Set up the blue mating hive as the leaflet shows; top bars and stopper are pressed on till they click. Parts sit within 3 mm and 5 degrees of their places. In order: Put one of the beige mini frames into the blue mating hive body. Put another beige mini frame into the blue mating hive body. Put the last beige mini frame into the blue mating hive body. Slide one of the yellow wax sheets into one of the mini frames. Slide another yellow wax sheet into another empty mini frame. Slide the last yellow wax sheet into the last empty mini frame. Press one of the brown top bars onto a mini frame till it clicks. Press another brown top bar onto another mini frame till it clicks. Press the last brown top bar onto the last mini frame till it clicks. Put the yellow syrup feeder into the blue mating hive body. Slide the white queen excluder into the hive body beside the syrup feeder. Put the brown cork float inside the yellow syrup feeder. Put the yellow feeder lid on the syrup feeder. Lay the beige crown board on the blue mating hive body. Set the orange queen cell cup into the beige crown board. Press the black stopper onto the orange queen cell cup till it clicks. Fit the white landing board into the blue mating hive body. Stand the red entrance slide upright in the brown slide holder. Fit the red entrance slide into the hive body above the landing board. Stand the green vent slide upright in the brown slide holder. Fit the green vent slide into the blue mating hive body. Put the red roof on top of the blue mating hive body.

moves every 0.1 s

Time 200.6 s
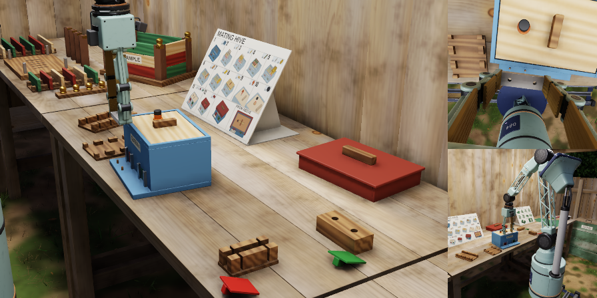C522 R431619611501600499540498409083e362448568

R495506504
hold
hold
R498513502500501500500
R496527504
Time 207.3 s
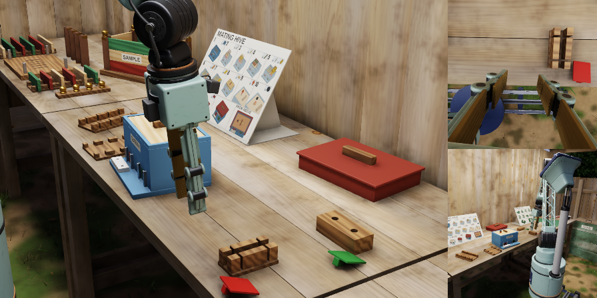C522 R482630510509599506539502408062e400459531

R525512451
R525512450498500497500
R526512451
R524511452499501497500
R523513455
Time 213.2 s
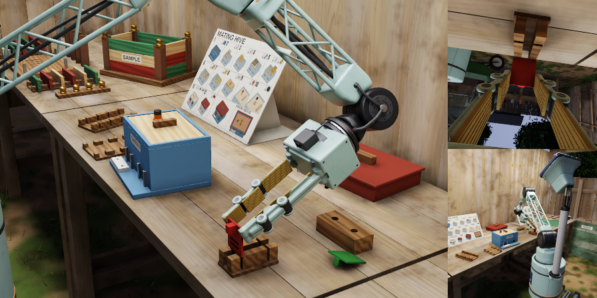C522 R507637498425551457550500413049e477523542

R500506500
R500505500
R500503500
hold
hold
hold
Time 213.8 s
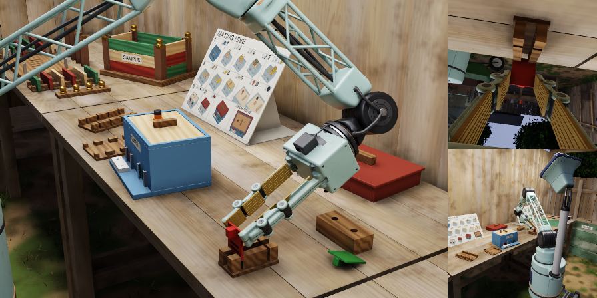C522 R507639498425551457550500413049e477524542

R500508500
R500516500
R500516500
R500509500500500500511
R500503500
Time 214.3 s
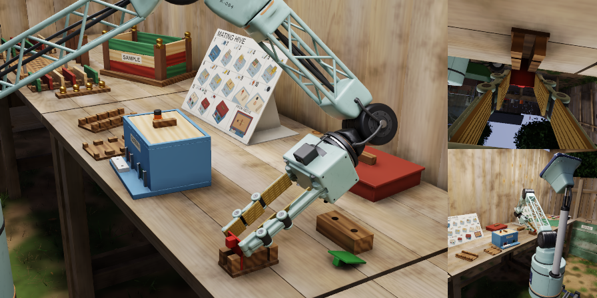C522 R507645498425550457550501413049e479527542

hold
hold
R500500500500500500500
hold
hold
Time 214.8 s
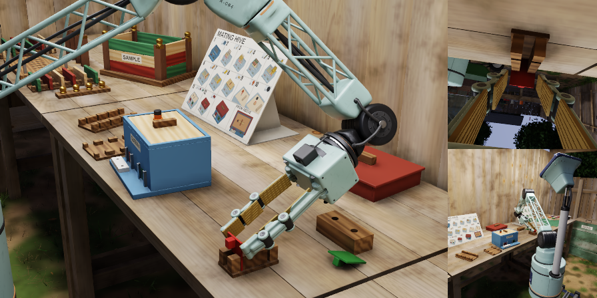C522 R507645498425550457550500413060e479527542

hold
R500485500
R500470500501500499466
R498465499503500494500
R496474498506500489500
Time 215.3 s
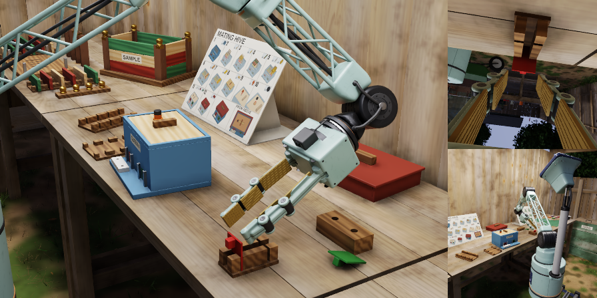C522 R507636498427553458550500413060e475520541

R494484497508500486500
R494493497510500484500
R495498496511501483500
R495500496511501483500
R495501497510501482500
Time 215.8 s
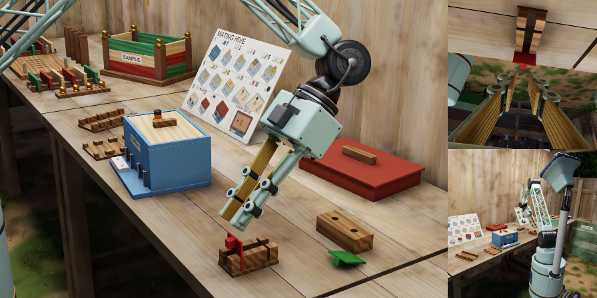C522 R504632496442574467550500413026e457497536

R494502498510500482500
R494501497511500482500
R495501497511500482500
R495501496511500483500
R495501497510501483500
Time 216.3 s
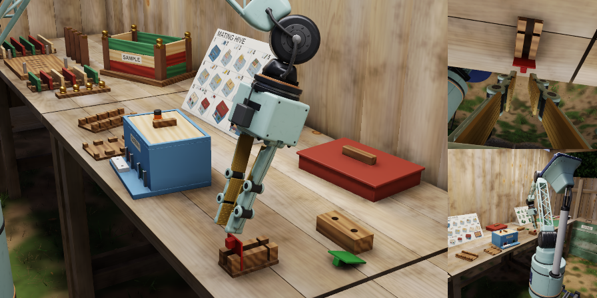C522 R501633494470594483550500414026e436480530

R495502497510501483500
R494501497510500483500
R495501497509500484500
R496501497508500487500
R497501498506500491500
